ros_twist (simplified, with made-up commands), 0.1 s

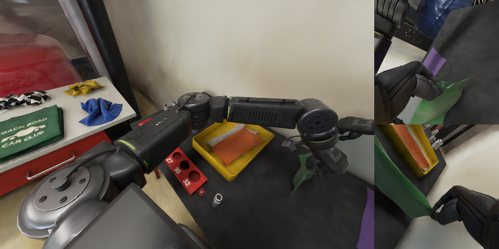R 708 -225 147, 32 -10 -94, 29 96 0, 0, tips 13 33 103, 14 46 105, 6 38 54, -9 36 48, -18 35 44. L 492 -159 147, 25 -7 -96, 29 96 1, 0, tips 12 -31 104, 14 -44 104, 6 -38 53, -9 -36 47, -18 -35 42. Base. Head 36 44. Camera 121 47 515, 58 43 -69, 59 -81 0

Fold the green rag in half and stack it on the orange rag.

right_twist: {linear: {x: -0.096, y: 0.048, z: 0.052}, angular: {x: 0.00, y: 0.00, z: 0.00}}
right_gripper: {position: 0.000}
right_thumb: {thumb_x: 0.000, thumb_y: 0.000, thumb_z: 0.000}
right_index: {index_x: 0.000, index_y: 0.000, index_z: 0.000}
right_middle: {middle_x: 0.000, middle_y: 0.000, middle_z: 0.000}
right_ring: {ring_x: 0.000, ring_y: 0.000, ring_z: 0.000}
right_little: {little_x: 0.000, little_y: 0.000, little_z: 0.000}
left_twist: {linear: {x: -0.087, y: 0.040, z: 0.057}, angular: {x: 0.00, y: 0.00, z: 0.00}}
left_gripper: {position: 0.000}
left_thumb: {thumb_x: 0.000, thumb_y: 0.000, thumb_z: 0.000}
left_index: {index_x: 0.000, index_y: 0.000, index_z: 0.000}
left_middle: {middle_x: 0.000, middle_y: 0.000, middle_z: 0.000}
left_ring: {ring_x: 0.000, ring_y: 0.000, ring_z: 0.000}
left_little: {little_x: 0.000, little_y: 0.000, little_z: 0.000}
cmd_vel: {linear: {x: 0.000, y: 0.000}, angular: {z: 0.00}}
head: {pan: 0.00, tilt: 0.00}
